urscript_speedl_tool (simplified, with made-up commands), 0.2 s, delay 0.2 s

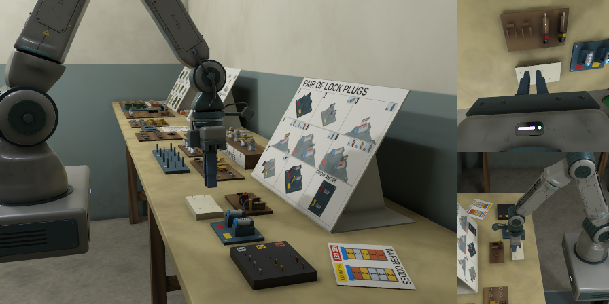R -38 274 946, 3 99 -10, 28 -10 -95, 12. Camera 331, 0 22 98, 100 0 0

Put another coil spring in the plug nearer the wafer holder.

speedl(in_tool([0.003, -0.007, 0.035, 0.18, 0.01, 0.00]), a=5)
rq_move(228)
